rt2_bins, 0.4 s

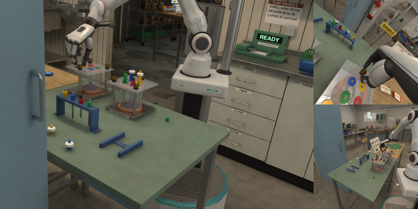R 315 -562 175, -1 -2 -100, 91 -42 0, 16, tips 19 41 176, 24 93 178, 10 64 99, -14 59 88, -31 58 80. Base. Camera 1745 91 611, -92 -16 -37, -21 97 11

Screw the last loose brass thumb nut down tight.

0 128 128 128 128 128 128 255 119 138 128 137 118 128 128 128 128 128 128 128 128 128 128 128 128 128
